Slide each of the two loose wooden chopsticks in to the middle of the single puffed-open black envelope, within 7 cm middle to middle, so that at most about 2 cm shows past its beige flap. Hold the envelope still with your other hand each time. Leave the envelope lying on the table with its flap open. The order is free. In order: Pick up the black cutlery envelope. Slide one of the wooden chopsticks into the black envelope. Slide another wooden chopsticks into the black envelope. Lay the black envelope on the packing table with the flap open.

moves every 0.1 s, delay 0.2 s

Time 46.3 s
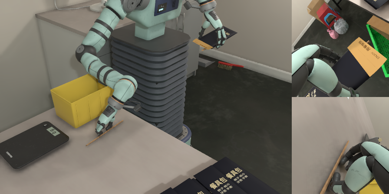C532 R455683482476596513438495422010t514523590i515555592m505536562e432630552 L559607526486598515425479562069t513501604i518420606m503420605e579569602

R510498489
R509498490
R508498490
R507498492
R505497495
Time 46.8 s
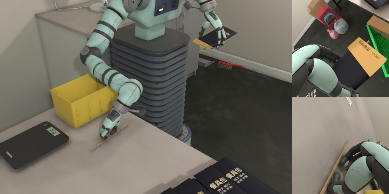C532 R460683475476596513438495422010t514523590i515555592m505536562e438630546 L559607526486598515425479562069t513501604i518420606m503420605e579569602

R501492499
R499486502499499499500
R497485503499494498500
R496486503500488498500
R496488502501482496500
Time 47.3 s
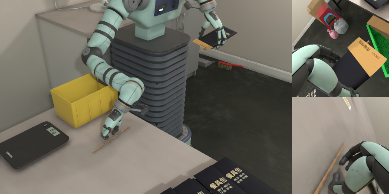C532 R462680473477597512440495420010t514523590i515555592m505536562e440630545 L559607526486598515425479562069t513501604i518420606m503420605e579569602

R496490501501476495500
R495492501501473494500
R495492501501473494500
R495492500501474494500
R495492500501473493500
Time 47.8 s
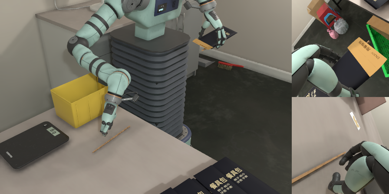C532 R459676473482598505476500403010t514523590i515555592m505536562e425620548 L559607526486598515425479562069t513501604i518420606m503420605e579569602

R494493500501473493500
R494493500501473494500
R495493500501474494500
R495493500501475494500 Li499503500m501502500
R496493500501479495500
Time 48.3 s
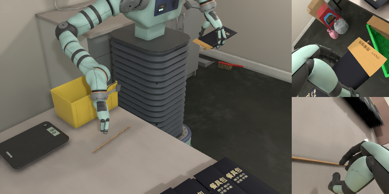C532 R457673472492600501527503404010t514523590i515555592m505536562e414606552 L559607526486598515425479562069t513501604i518420606m503420605e579569602

R496494500500484496500
R497496501500488497500
R498496501500491498500e501503500
R500497501500495499500e502502498
R501498502500498500500
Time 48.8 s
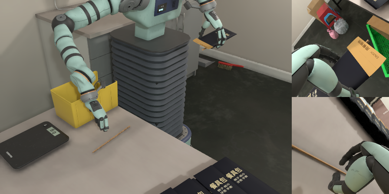C532 R455671471500600500556500417010t514523590i515555592m505536562e412597551 L559607526486598515425479562069t513501604i517420605m504420605e579569602

hold
hold
R498501495500497500500
R497504487500493500500
R496509480500490500500
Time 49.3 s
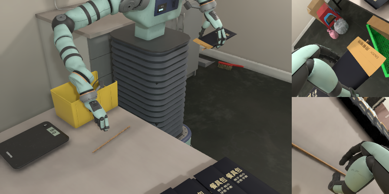C532 R455671471500600500559500419010t514523590i515555592m505536562e413597550 L559607526486598515425479562069t513501604i517420605m504420605e579569602

R495512475499488500500
R496513476499488500500
R497512482500490500500
R498511489500493501500
R499510495499497501500
